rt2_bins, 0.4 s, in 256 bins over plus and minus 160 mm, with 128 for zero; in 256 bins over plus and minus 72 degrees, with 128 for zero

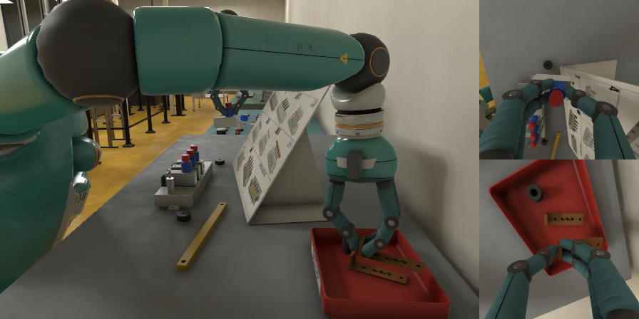R 581 -442 73, 7 -5 -100, 76 -65 9, 1, tips 0 -9 146, 12 9 147, -12 10 147. L 526 201 170, 1 0 -100, 95 -30 1, 13, tips 0 15 145, 12 -15 147, -12 -15 146. Base. Camera 321 -855 317, 21 94 -27, 98 -22 -2

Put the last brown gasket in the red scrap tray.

0 128 128 118 128 128 128 254 128 128 128 128 128 128 128 128 128 128 128 128 128 128 128 255 128 128 128 128 128 128 128 128 128 128 128 128
